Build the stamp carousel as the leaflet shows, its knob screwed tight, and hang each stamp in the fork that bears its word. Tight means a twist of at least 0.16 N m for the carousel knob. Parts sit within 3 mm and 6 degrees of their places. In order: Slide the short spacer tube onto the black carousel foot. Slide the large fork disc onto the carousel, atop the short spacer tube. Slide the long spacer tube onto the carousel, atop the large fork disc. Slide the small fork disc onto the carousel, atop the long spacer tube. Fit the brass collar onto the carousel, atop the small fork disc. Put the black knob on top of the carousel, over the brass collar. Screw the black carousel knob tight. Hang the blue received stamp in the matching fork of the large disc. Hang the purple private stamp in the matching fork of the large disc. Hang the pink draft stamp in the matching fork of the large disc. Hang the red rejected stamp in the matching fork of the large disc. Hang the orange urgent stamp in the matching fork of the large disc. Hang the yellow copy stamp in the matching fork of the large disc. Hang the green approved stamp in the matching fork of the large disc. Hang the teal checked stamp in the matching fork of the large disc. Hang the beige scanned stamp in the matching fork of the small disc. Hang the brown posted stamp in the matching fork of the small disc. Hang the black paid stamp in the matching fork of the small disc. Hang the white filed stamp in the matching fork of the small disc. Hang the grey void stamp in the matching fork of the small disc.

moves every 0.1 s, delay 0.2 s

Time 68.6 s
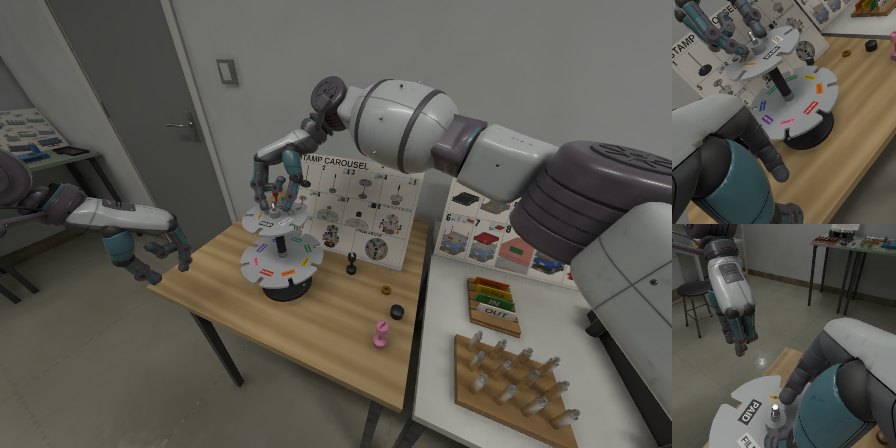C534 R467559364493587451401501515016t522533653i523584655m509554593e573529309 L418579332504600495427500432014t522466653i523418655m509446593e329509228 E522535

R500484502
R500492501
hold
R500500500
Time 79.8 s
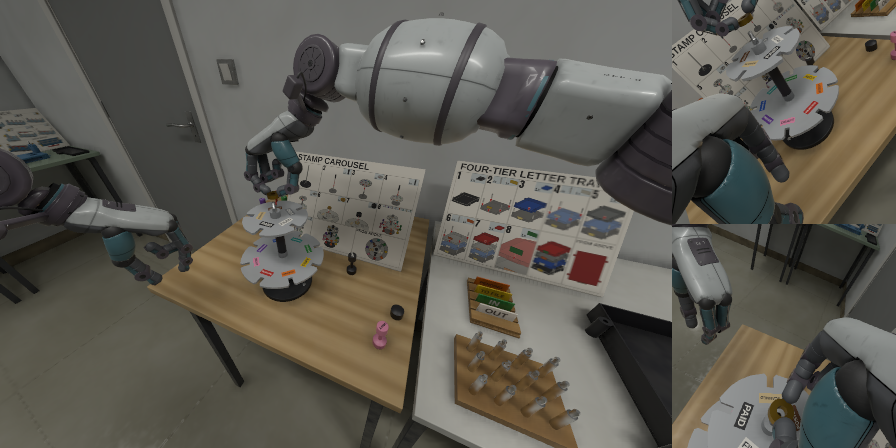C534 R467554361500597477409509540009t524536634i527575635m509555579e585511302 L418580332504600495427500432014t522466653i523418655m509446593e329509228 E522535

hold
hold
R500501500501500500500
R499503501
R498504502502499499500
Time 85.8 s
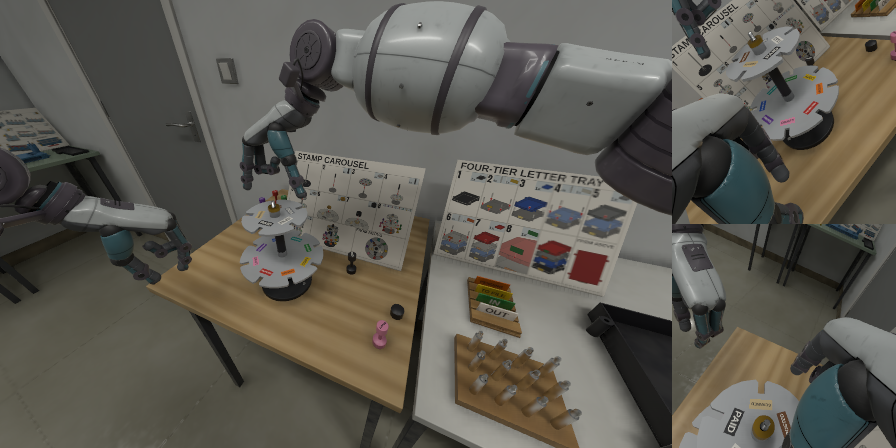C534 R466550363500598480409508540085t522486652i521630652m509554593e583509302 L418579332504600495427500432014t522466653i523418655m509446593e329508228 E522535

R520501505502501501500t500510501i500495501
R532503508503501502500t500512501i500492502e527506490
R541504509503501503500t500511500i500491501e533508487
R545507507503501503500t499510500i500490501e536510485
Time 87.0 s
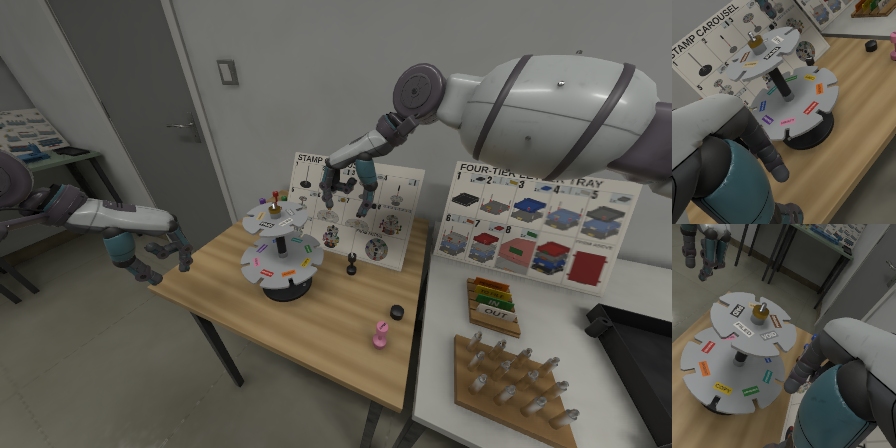C534 R509563364495600492409499542037t521520654i522599655m509554593e617521286 L418580332504600495427500432014t522466653i523418655m509446593e329509228 E522535

R529527480502499499500t501506499i501493499m500500497e527514475
R527528479501499498500t501500500i500498500m499500500
R526529478501499498500i500498500m500500501
R524534477501499499500t500505499i501493499m500500499
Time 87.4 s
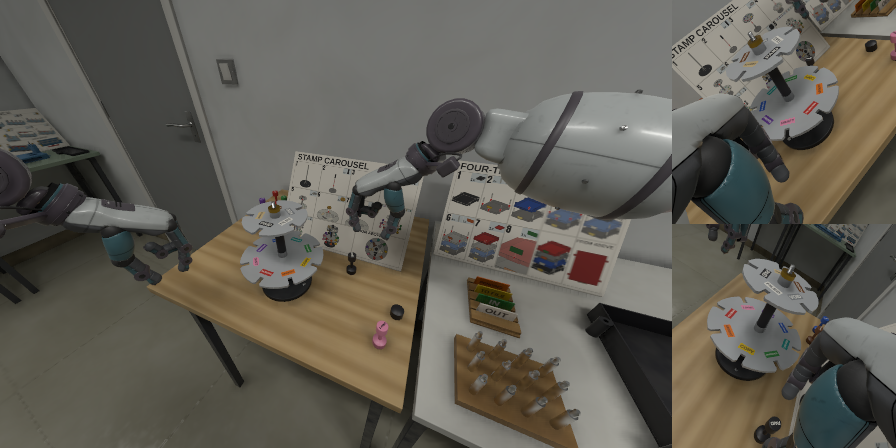C534 R522574356497600495409499541026t522526653i522590654m509554591e630527275 L418580332504600495427500432014t522466653i523418655m509446593e329509228 E522535

R522533478502499499500t499500500i500499500m500500501e520513475
R520534478t499500500i499502500
R518534479501500499500
R516532482501500499500i500502500
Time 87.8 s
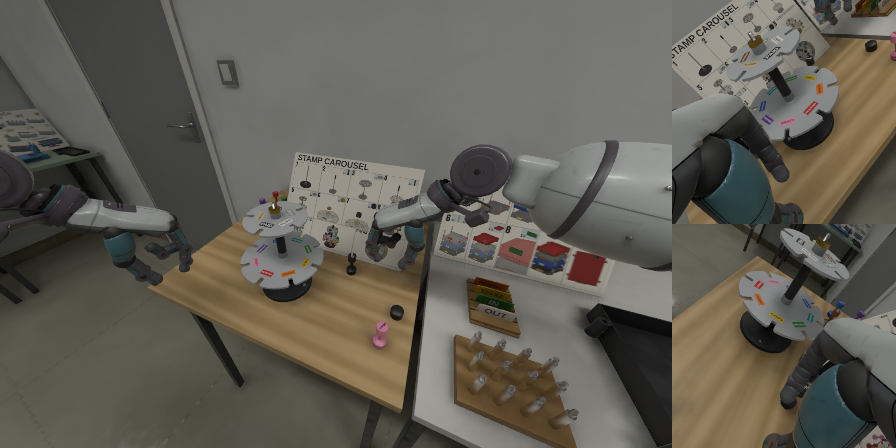C534 R533589346499600498408500540023t522527653i522587654m508554592e640533264 L418580332504600495427500432014t522466653i523418655m509446593e329509228 E522535

R513527485501499499500e510510484
R509520489501499499500
R505513493
R502506497
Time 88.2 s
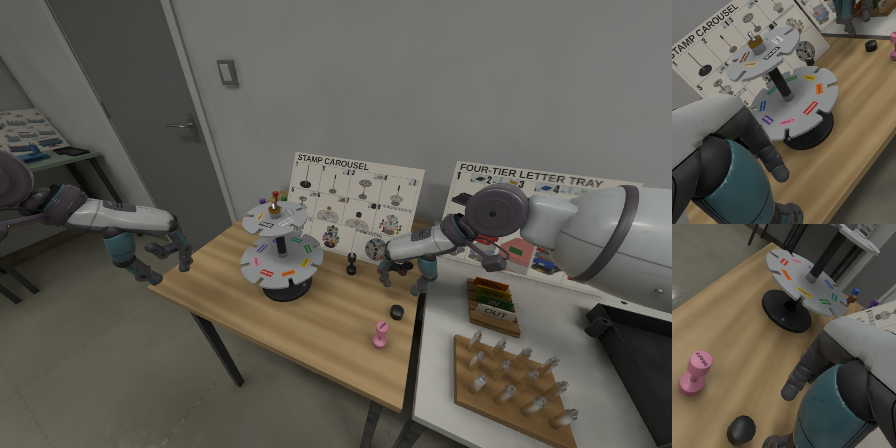C534 R539602339500600500408500539025t521526653i522590655m508554593e646539255 L418580332504600495427500432014t522466653i523418655m509446593e329509228 E522535

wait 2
R500500500
R500501500
R499505498
R497510496
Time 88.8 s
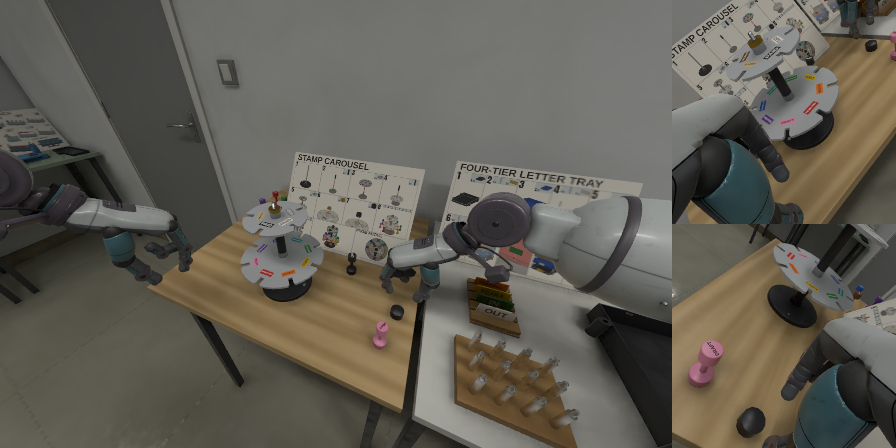C534 R540604338500600500408500539025t521526653i522590655m508554593e647541253 L418580332504600495427500432014t522466653i523418655m509446593e329509228 E522535

R496516495
R496520494
R497521495e500507500
R498518497t500501500i500499500
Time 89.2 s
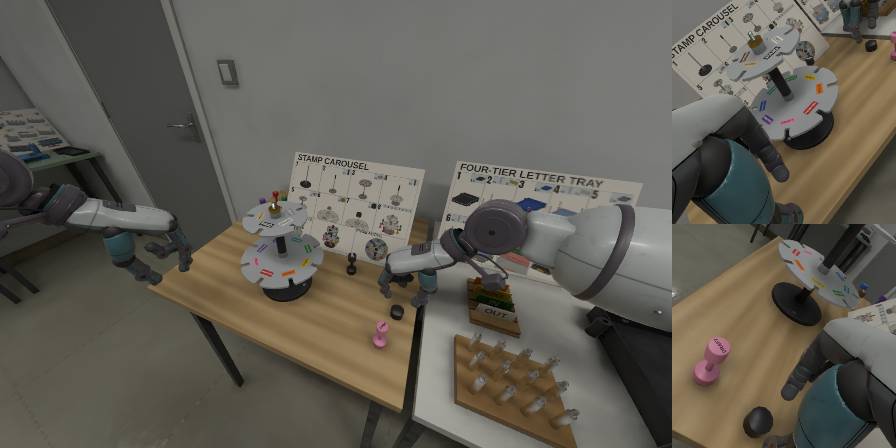C534 R539608336500600500408500539025t521526653i522590655m508554593e647543253 L418580332504600495427500432014t522466653i523418655m509446593e329509228 E522535

R499512498t500505500i500495500
R500507499t500508500i501492500
R500503499t500510500i501490500
Rt500505499i500495499m500500499
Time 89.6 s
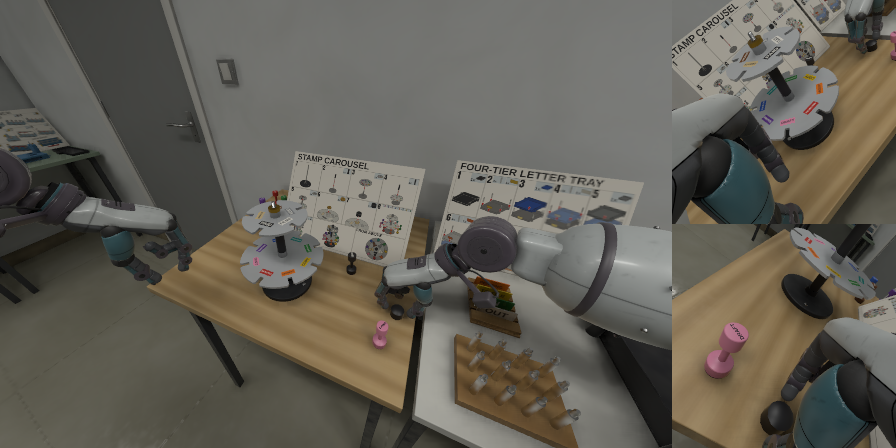C534 R538615335500600500408500539023t521528653i522589655m508554593e647546253 L418579332504600495427500432014t522466653i523418655m509446593e329508228 E522535

Rt501513497i502487497m500500496
Rt502522493i503478493
Rt503524492i504476492m500500496
Rt503525492i504475492m500500496
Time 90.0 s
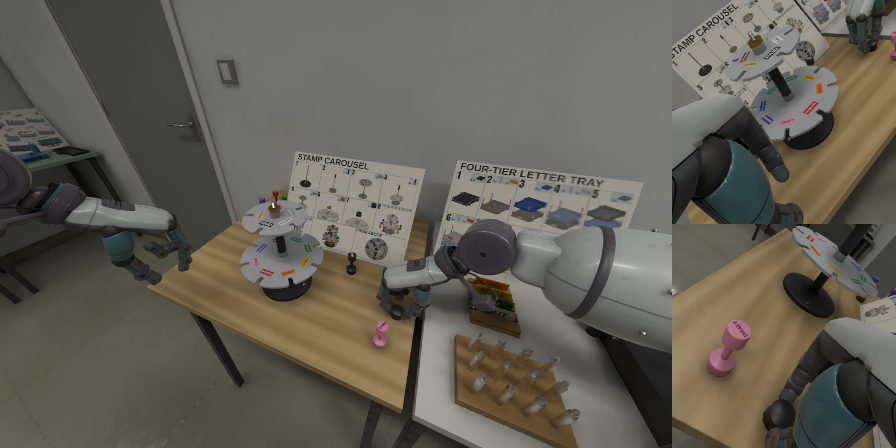C534 R538616334500600500408500539013t521534653i523582654m508554592e647546252 L418579332504600495427500432014t522466653i523418655m509446593e329509228 E522535

Rm500500496
R499495501m500500496
R497488502m500500496
R493477505500498500500
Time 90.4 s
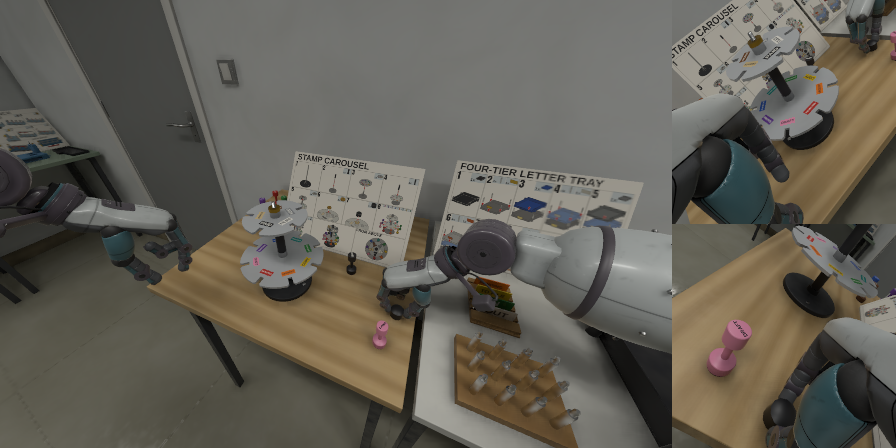C534 R538616334500600500408500539012t522536652i523581654m509554586e647546252 L418579332504600495427500432014t522466653i523418655m509446593e329509228 E522535

R487469508500497500500m500500496e492485514
R480462513500495500500e487480522
R474458516500494500500e482480528
R471457517500493500500m500501498e479482530
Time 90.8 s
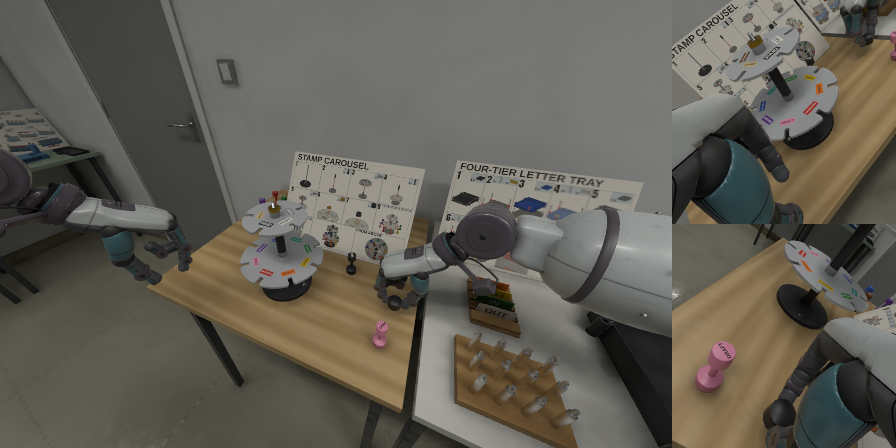C534 R535607336500600500407500537012t522536652i523581654m509554582e645542256 L418579332504600495427500432014t522466653i523418655m509446593e329509228 E522535

R470458517500493500500e476481531
R470459517500493500500e475482530
R469459517500493500500e473483530
R468459516500493500500e471481529
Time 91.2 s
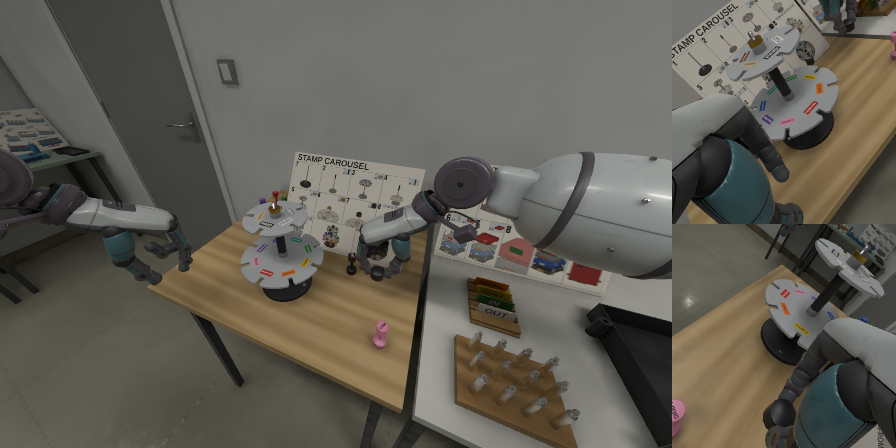C534 R523589343500600500404500527012t522536652i523581654m509555579e636534268 L418580332504600495427500432014t522466653i523418655m509446593e329509228 E522535

R468459515500493500500
R467459515500493500500
R466462515500493500500e466481526
R464463515500493500500
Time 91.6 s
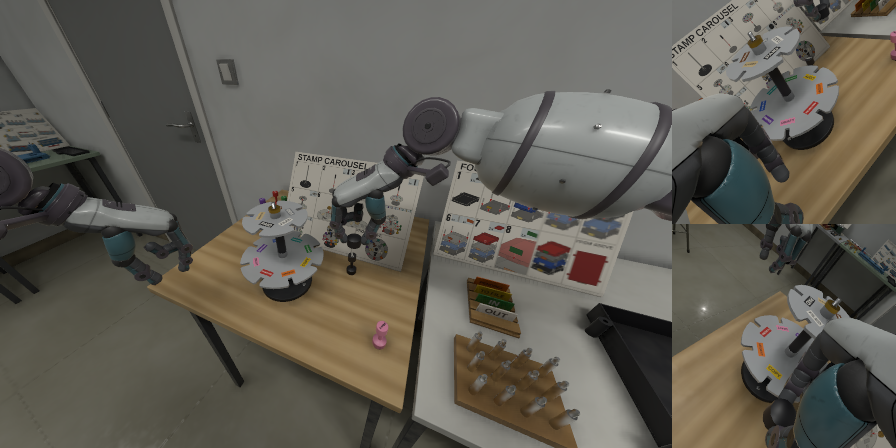C534 R509571350500600500401500516012t522536652i523581654m509555578e624526281 L418580332504600495427500432014t522466653i523418655m509446593e329509228 E522535

R461465514501492500500
R457470511501491500500e457486525 Le500500499
R454475509500491500500e454485524
R454483508500492500500e456491521
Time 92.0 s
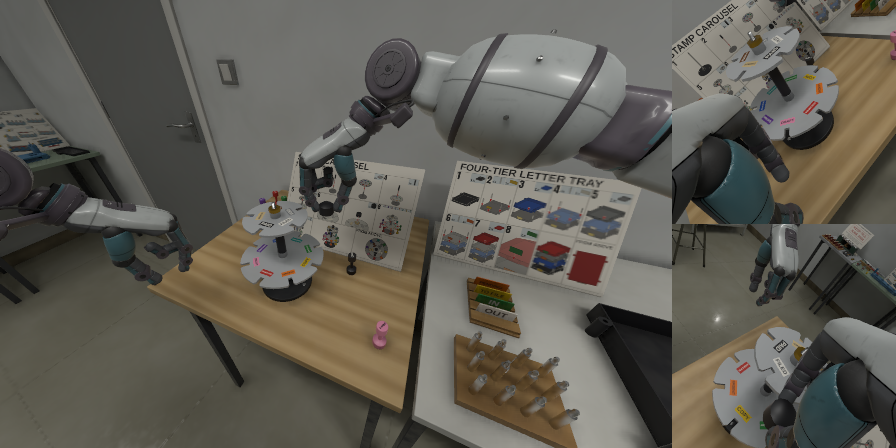C534 R493555357500600500400500505012t522536652i523581654m509555578e608519292 L418580332504600495427500432014t522466653i523418655m509446593e329509228 E522535

R456492506501493500500e459495518
R465500503501494500500
R475506502500496500500
R487509501500498501500
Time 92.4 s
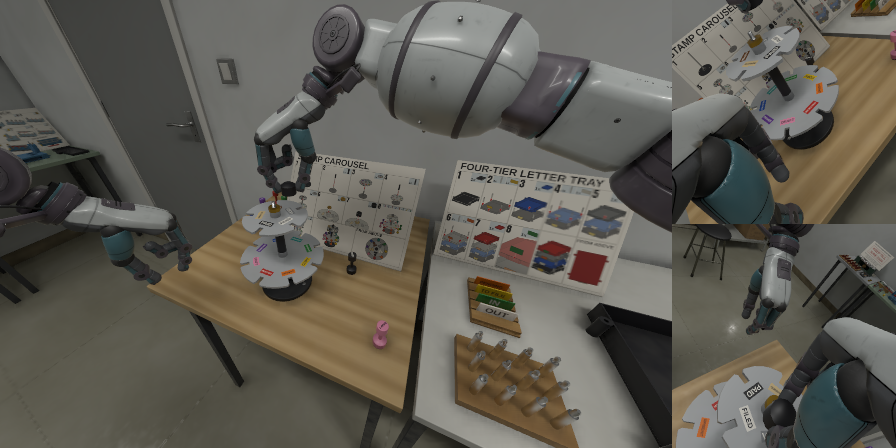C534 R474547360501600500400501492012t522536652i523581654m509555578e588514302 L418579332504600495427500432014t522466653i523418655m509446593e329508228 E522535

R495507501
hold
hold
hold
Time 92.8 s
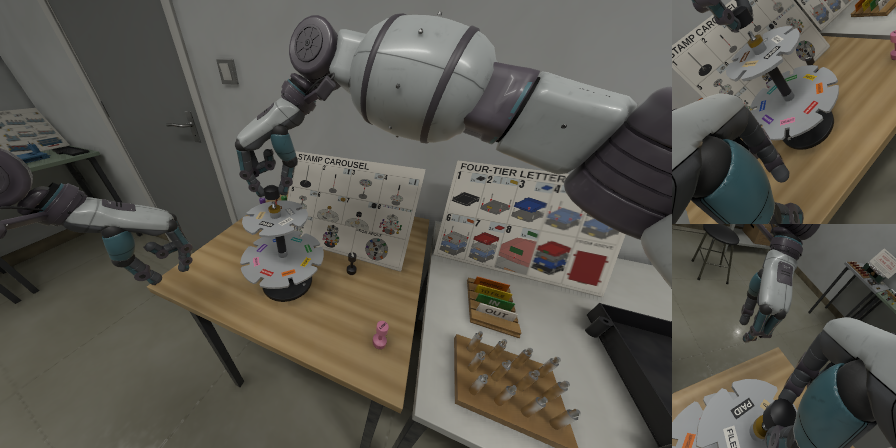C534 R466550361500600500401500488012t522536652i523581654m509555578e582517305 L418580332504600495427500432014t522466653i523418655m509446593e329508228 E522535

hold
R500501500
R500503500500500499500
R500504500499500498500
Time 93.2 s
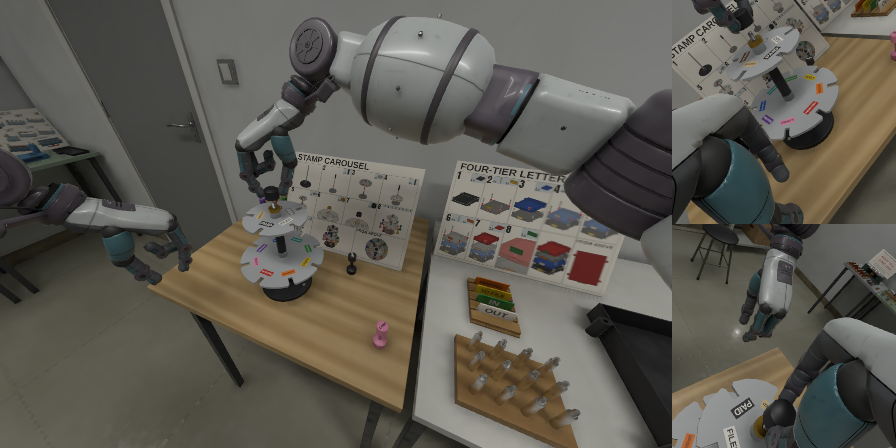C534 R466550361500600500401500488012t522536652i523581654m509555578e582517305 L418580332504600495427500432014t522466653i523418655m509446593e329508228 E522535

R499504500499500498500
R499504501
R500504500
R501504500
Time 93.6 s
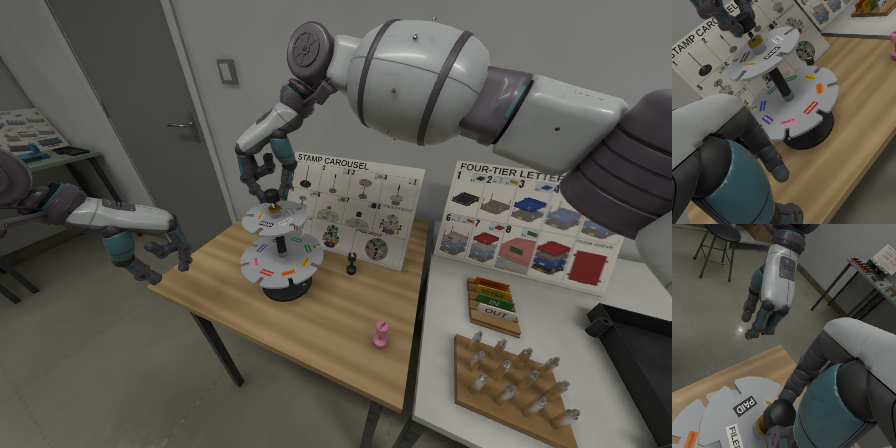C534 R466551361502600499401502488012t522536652i523581654m509555578e581517305 L418580332504600495427500432014t522466653i523418655m509446593e329508228 E522535

R500504500
R500503500
R500503500
R500503500
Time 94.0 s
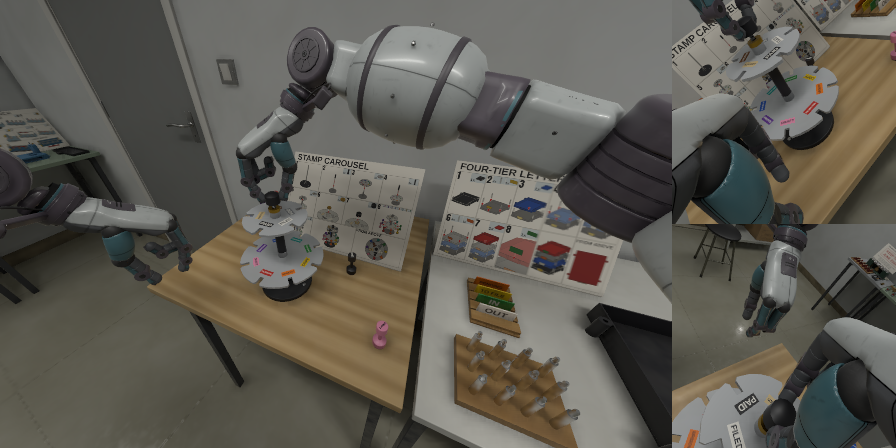C534 R466553361502600499401502488012t522536652i523581654m509555578e581518305 L418580332504600495427500432014t522466653i523418655m509446593e329508228 E522535

R500503500e500499500
Re501497499
hold
hold
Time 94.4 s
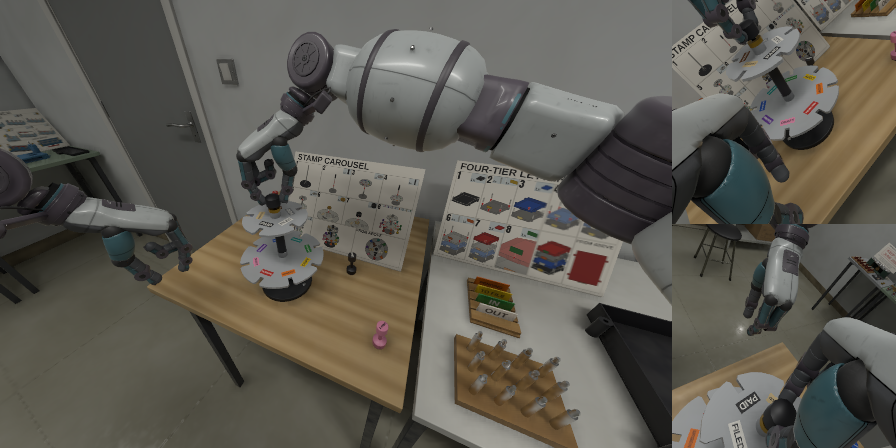C534 R466554361502600499401502488012t522536652i523581654m509555578e581518305 L418580332504600495427500432014t522466653i523418655m509446593e329508228 E522535

R500500500499504500500
R501501500499514500500
R501501500500524500500
R501501499501531500500
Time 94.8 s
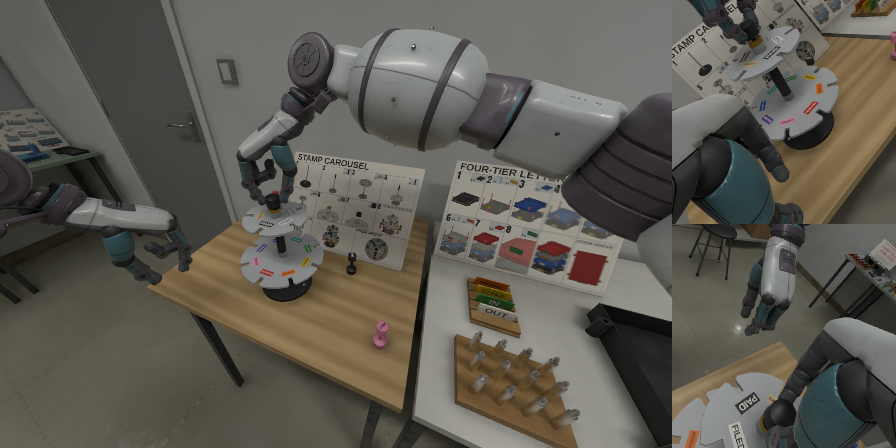C534 R466554361502600498400502493012t521536652i523581654m509555578e582517305 L418580332504600495427500432014t522466653i523418655m509446593e329508228 E522535

R501501499501536500500
R500501500500537500500
R500501499500537501500
R500501499501537501500
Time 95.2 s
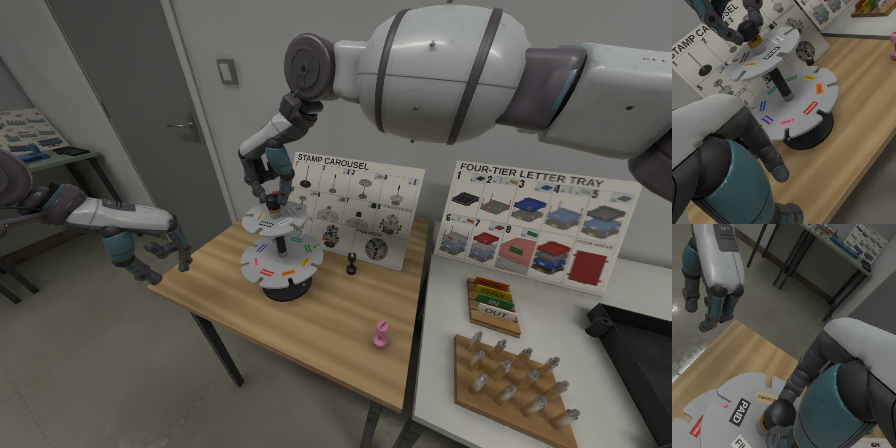C534 R466554361502600497409503541012t521536652i523581654m509555578e589508300 L418580332504600495427500432014t522466653i523418655m509446593e329508228 E522535

R500501499501537500500
R500501499500537500500
R500501499500537500500
R499501499501533499500
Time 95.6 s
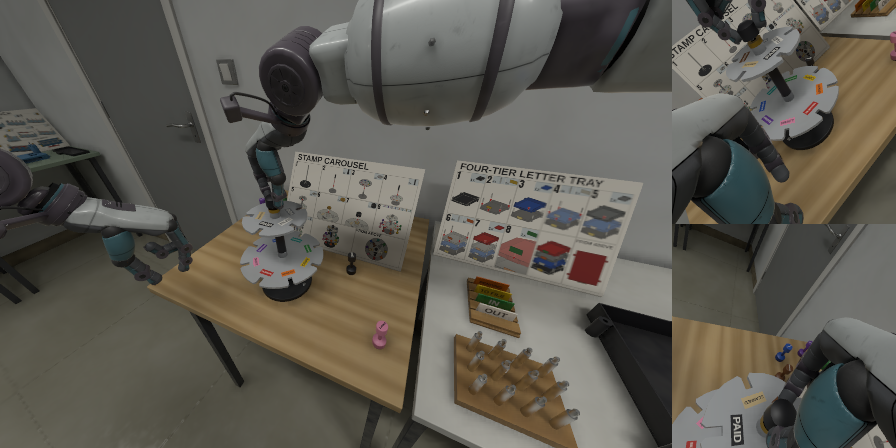C534 R467555361500600497444503583012t521536652i523580654m509555578e588489294 L418580332504600495427500432014t522466653i523418655m509446593e329508228 E522535

R499501499501527499500
R499501500500517499500
hold
hold
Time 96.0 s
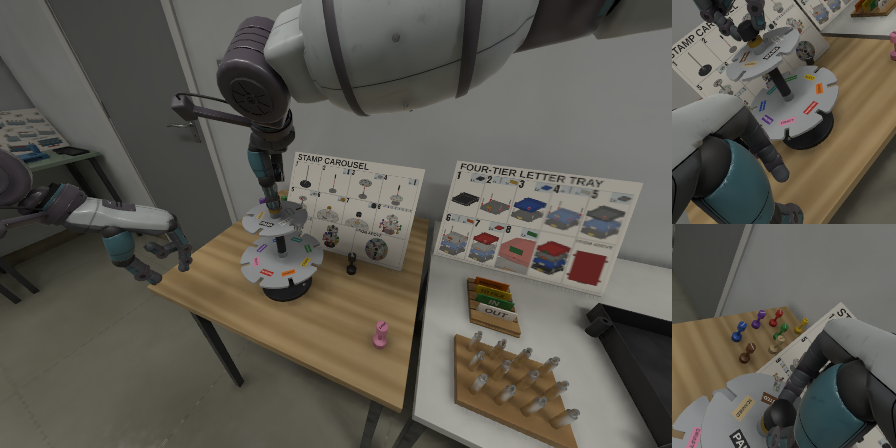C534 R467555361498600498485502599012t521536652i523581654m509555578e578477291 L418580332504600495427500432014t522466653i523418655m509446593e329508228 E522535

Rt503520495i503480494e497495498
Rt501508498i501492498
Rt500499500i500501500
hold
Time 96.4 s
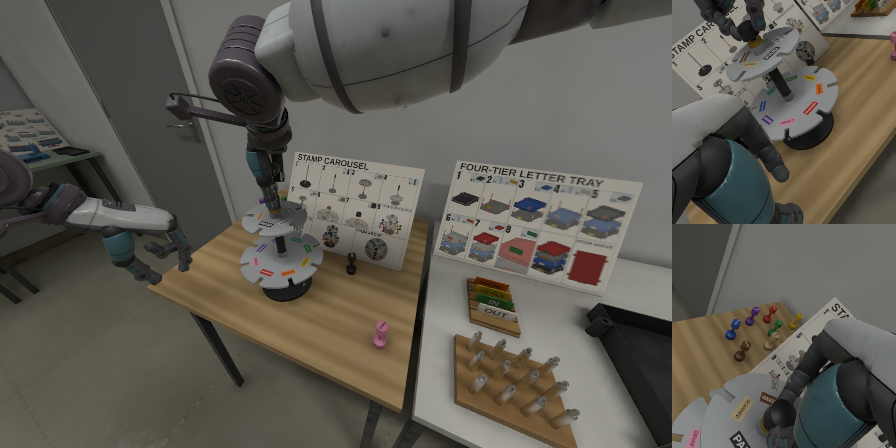C534 R467555361499600497488502599013t520535653i523580654m509555578e576475290 L418580332504600495427500432014t522466653i523418655m509446593e329508228 E522535

hold
Rt501500500i500501500
Rt501498500i500502500
Rt501494500i499506500m500499504
R500500500t501493500m500499508
Rt500496500m500498509
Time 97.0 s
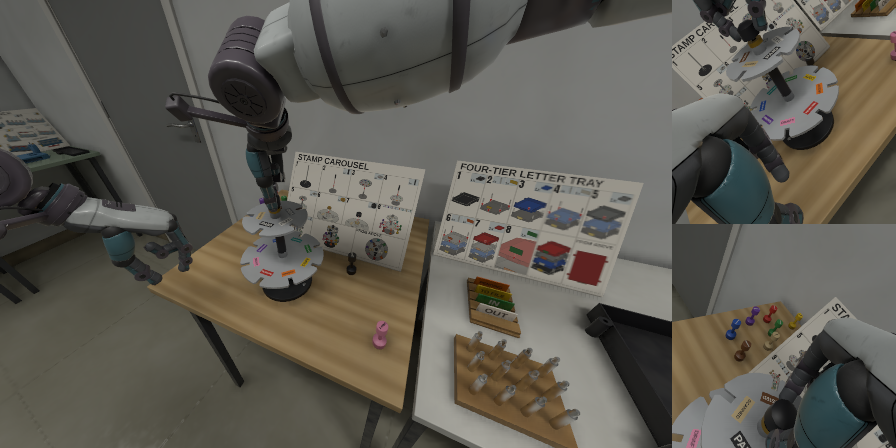C534 R467555360499600497488503599017t520532653i523583655m509555578e576475290 L418580332504600495427500432014t522466653i523418655m509446593e329508228 E522535

Rm500500508
Rm500500503
Rm500500503
Rm500500503
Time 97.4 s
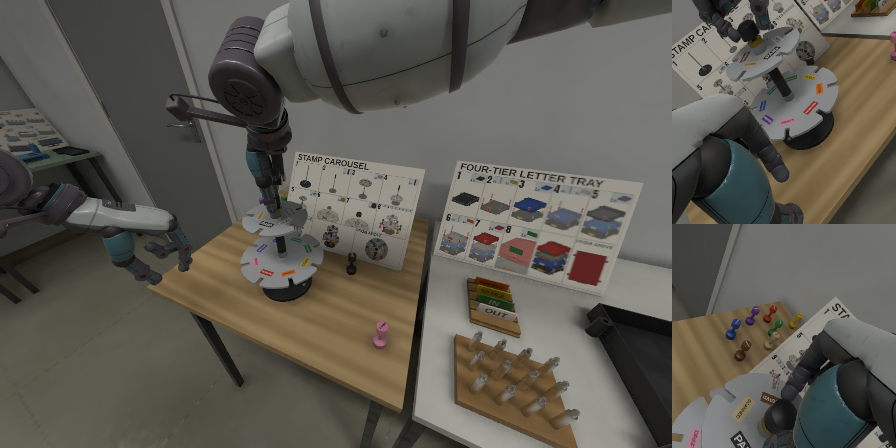C534 R467555360499600497488503599024t521527653i522589655m509553588e576475290 L418580332504600495427500432014t522466653i523418655m509446593e329508228 E522535

hold
Rm500501502
R498500501501500500500
R497501503e498505504
R496502504501500499500e498507505
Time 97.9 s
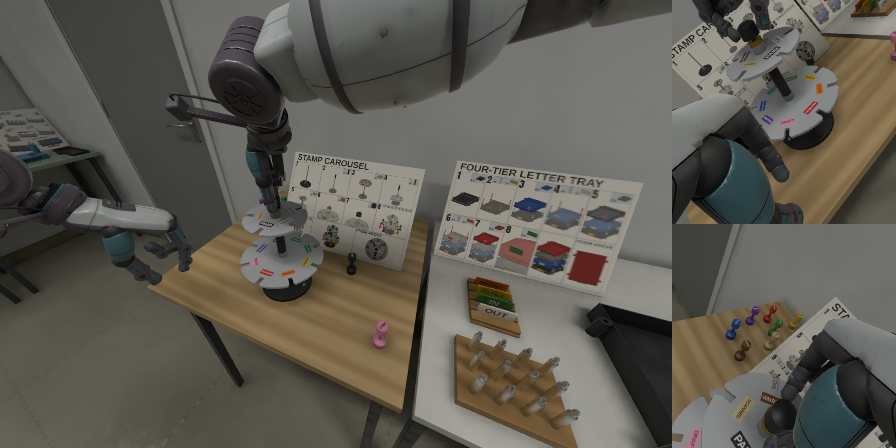C534 R467555360499600497488503599024t521527653i522589655m509554592e576475290 L418580332504600495427500432014t522466653i523418655m509446593e329508228 E522535

R496502504e497507505
R495501503e497507505
R495501503501500500500t501501500e496506505
R495501504e496505504
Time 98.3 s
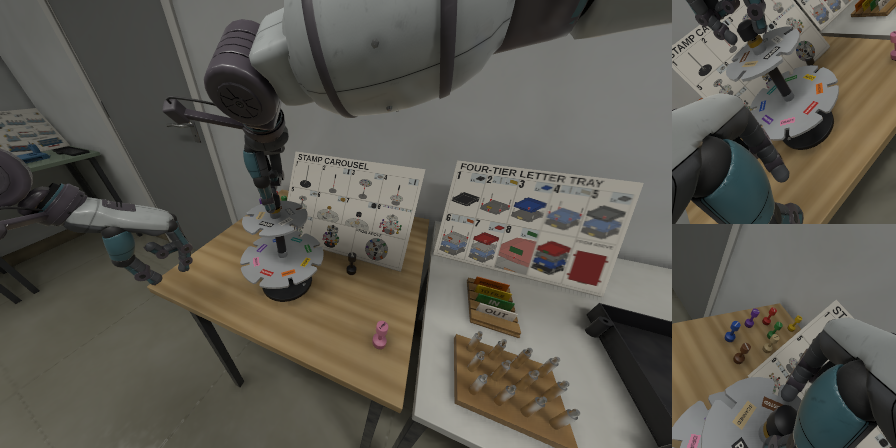C534 R465555362500600499488501599025t521526653i522589655m509554593e574477292 L418580332504600495427500432014t522466653i523418655m509446593e329508228 E522535

R496501504501500499500t501503500e496505504
R497501505501500499500e498507505
R498501506t500504500e499508505
R498501507t500506500e500510505
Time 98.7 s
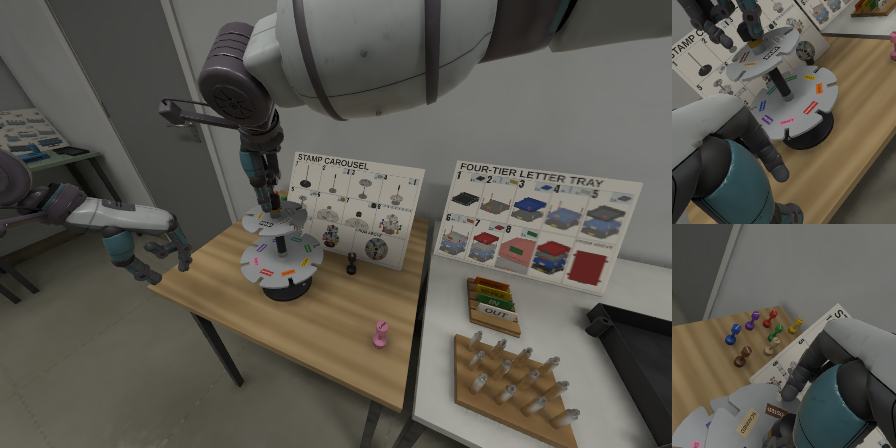C534 R463556363500600500488500599027t521525653i522589655m509554593e573479294 L418579332504600495427500432014t522466653i523418655m509446593e329508228 E522535

R499501508t500507500e500510505
R499501508t500509500e501510505
R499501508t499511499e501510505
R501501508t498513498e501508504
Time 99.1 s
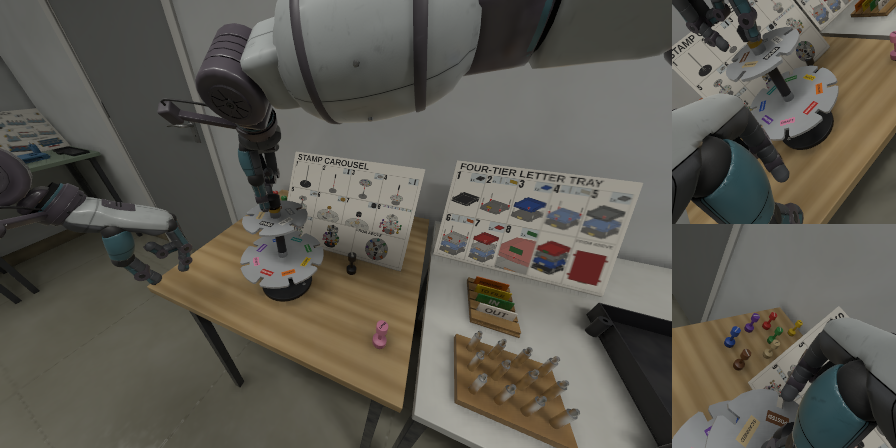C534 R462555365500600500488500599030t523521654i522589655m509554593e572483296 L418579332504600495427500432014t522466653i523418655m509446593e329508228 E522535

R503501509t496513498e500504502
R505501508t494512498
R506501508t491509498
R507500507t489505498
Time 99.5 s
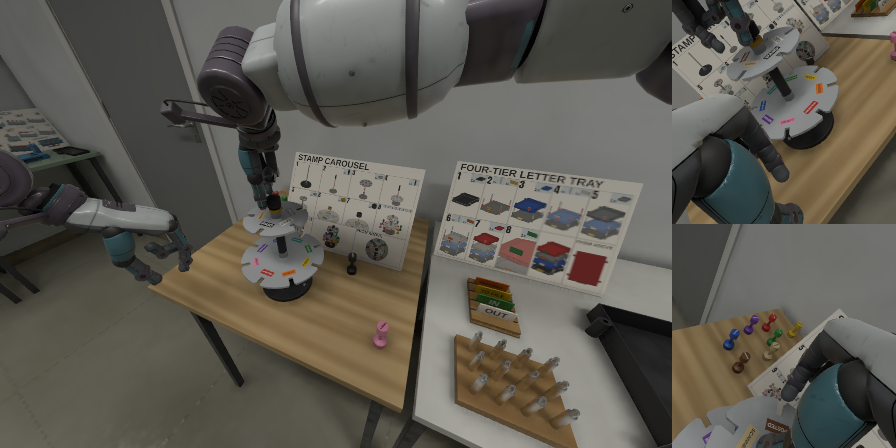C534 R461556368500600500488500599025t528526654i522589655m509554593e572486298 L418580332504600495427500432014t522466653i523418655m509446593e329508228 E522535

R508500507t488501499
R509500505t486498499
R510501503t486494500
R510501501t487489501
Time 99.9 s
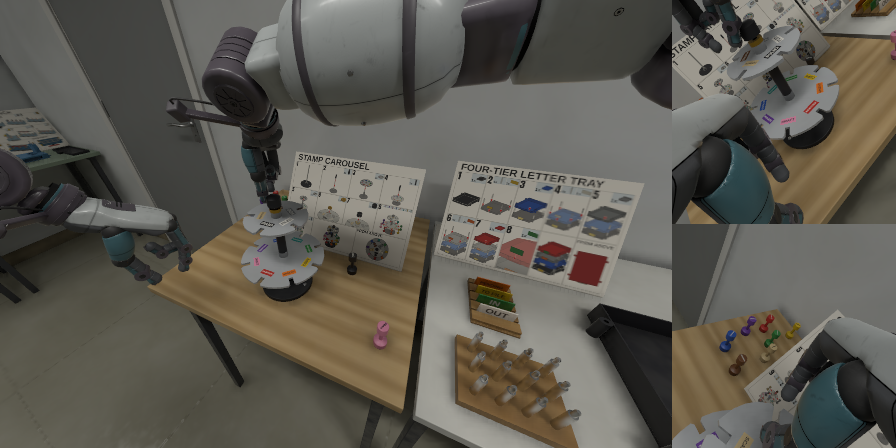C534 R462556370501600500489500599013t527538652i522589655m509554593e572487298 L419580332504600495427500432014t522466653i523418655m509446593e329508228 E522535

R509501500t489484502
R507502498t493481503
R505502496t497480503
R504502495t500481502
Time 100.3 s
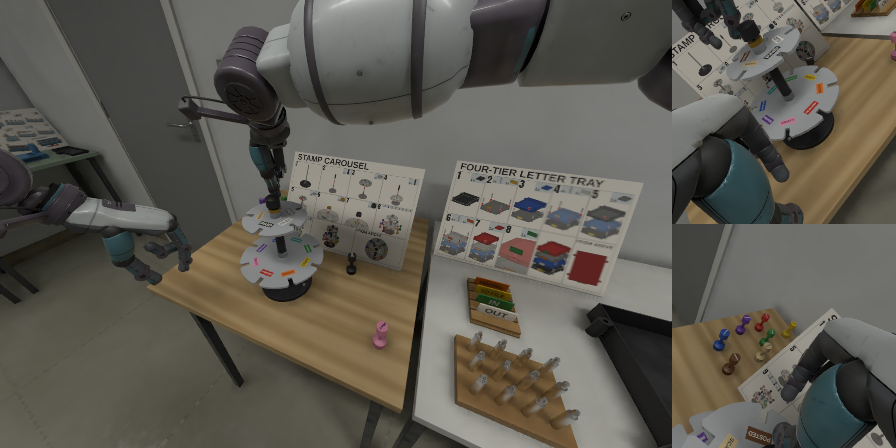C534 R465555372501600500489500599011t515540650i522589655m509554593e574488298 L418580332504600495427500432014t522466653i523418655m509446593e329508228 E522535

R503502494t503483502
R503501494t506487501
R502501494t509491501
R501501493t511495501
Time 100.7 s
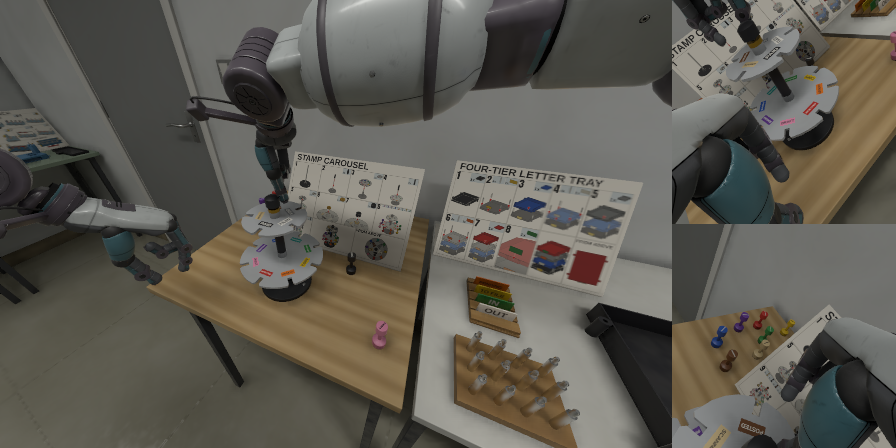C534 R468556371501600500488500599026t509525652i522589655m509554593e576488297 L418580332504600495427500432014t522466653i523418655m509446593e329508228 E522535

R500500493t513498501
R499500493t513501501
R498500493t512504501
R496500494t511506501e498495498
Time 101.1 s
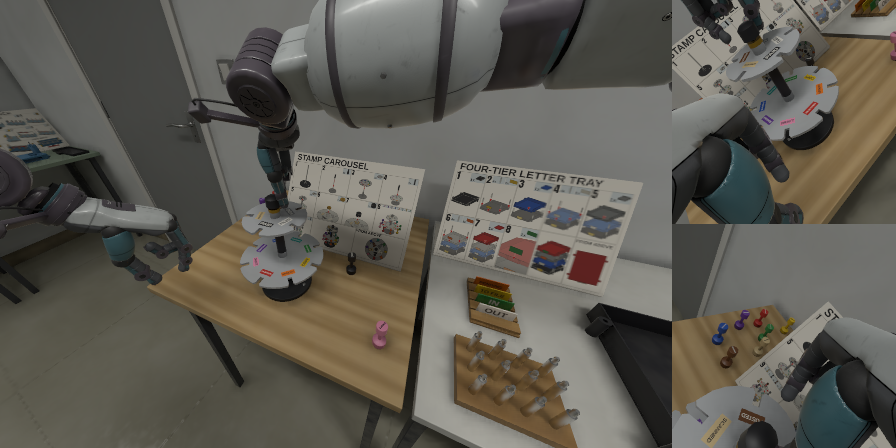C534 R469556369501600500487500599033t515518653i522589655m509554593e579488296 L418580332504600495427500432014t522466653i523418655m509446593e329508228 E522535

R494500495t510508501
R493500496t509509500
R492500496t509511500
R492500497t510512499
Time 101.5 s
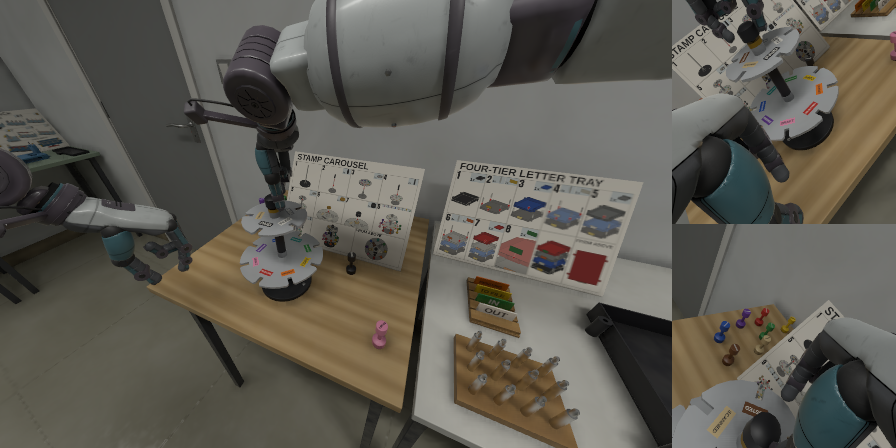C534 R469556367501600500487500599033t520518654i522589655m509554593e579486296 L418579332504600495427500432014t522466653i523418655m509446593e329508228 E522535

R492500499t510514499
R492501501t509515498
R491501503t508517498
R492500504t506519497
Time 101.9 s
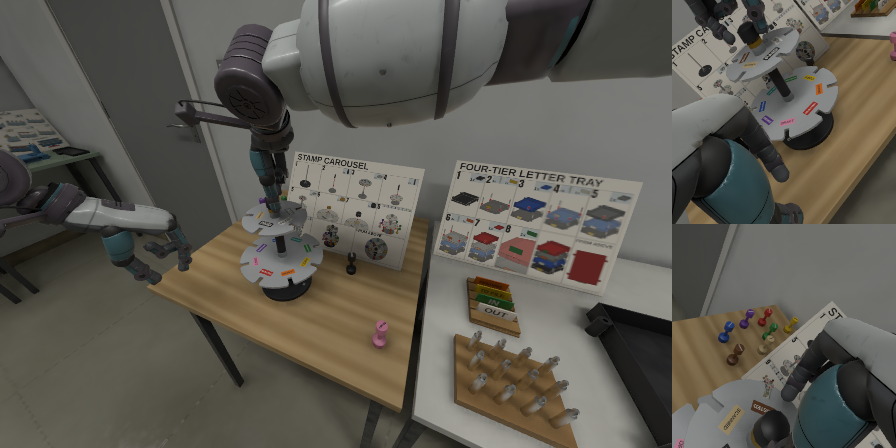C534 R467556365501600500487500599033t522518654i522589655m509554593e578486296 L418579332504600495427500432014t522466653i523418655m509446593e329508228 E522535

R493500505t502520497
R496500506t499519497
R498500507t497516497
R500500508t495512498
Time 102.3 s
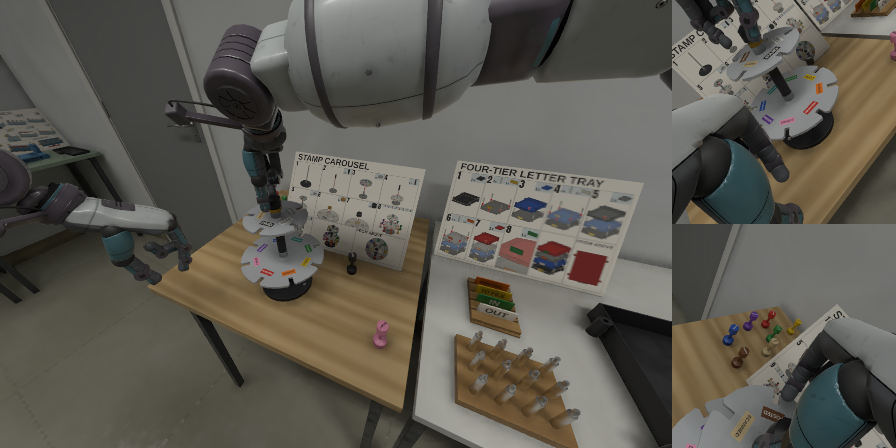C534 R464556365501600500488500599026t531525654i522589655m509554593e575486297 L418579332504600495427500432014t522466653i523418655m509446593e329508228 E522535

R500500508t493507498
R501500507t491501500
R502500506t489498500e499499500
R504500505t487495501e501498499
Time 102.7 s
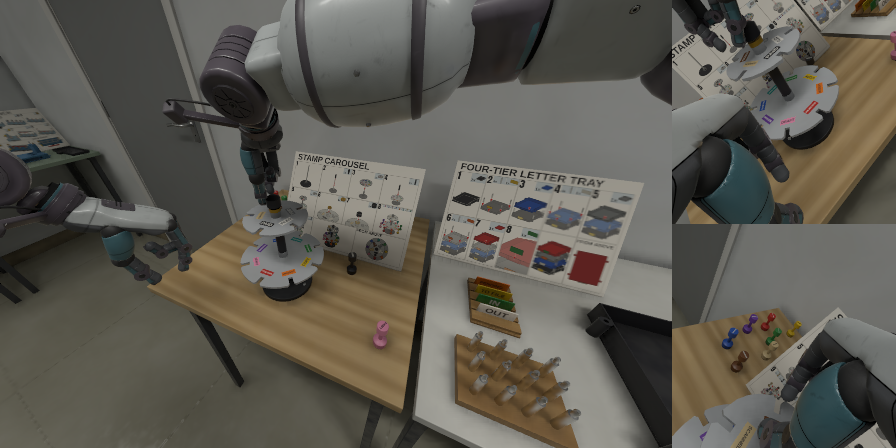C534 R462556367501600500488500599013t532539651i522589655m509554593e573487298 L418579332504600495427500432014t522466653i523418655m509446593e329508228 E522535

R505500505t486493501
R507501506t485491501
R508501505t485489501
R509501502t485487501
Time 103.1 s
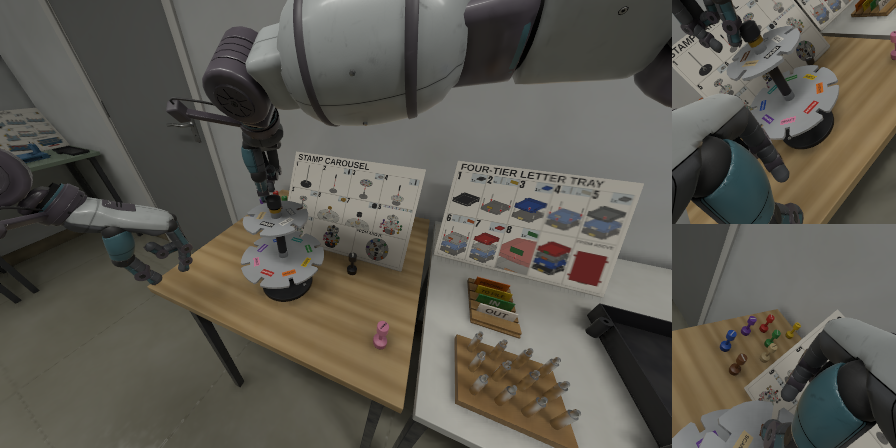C534 R462556370501600500488500599013t527539652i522589655m509554593e572487298 L419580332504600495427500432014t522466653i523418655m509446593e329508228 E522535

R509501499t488483501
R509501498t490480501
R507502497t495478502
R505502496t498479502
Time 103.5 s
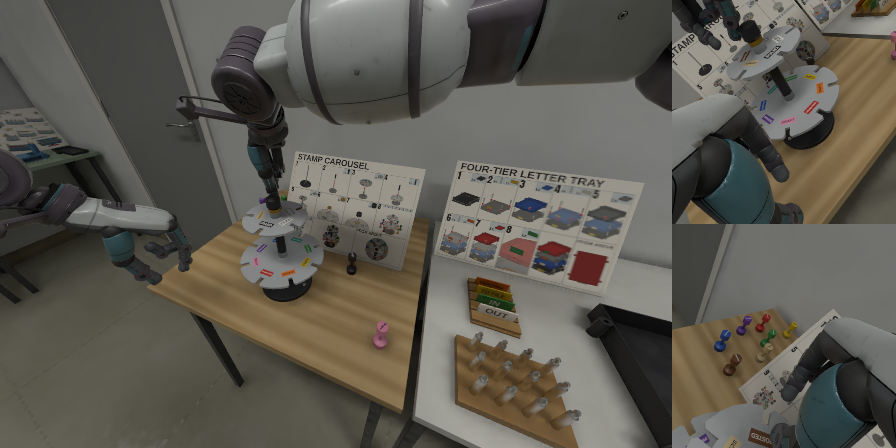C534 R465555372501600500489500599012t517540651i522589655m509554593e573487298 L418580332504600495427500432014t522466653i523418655m509446593e329508228 E522535

R503502494t501482502
R502501493t505487501
R503500494t508492501
R503500495t511497501
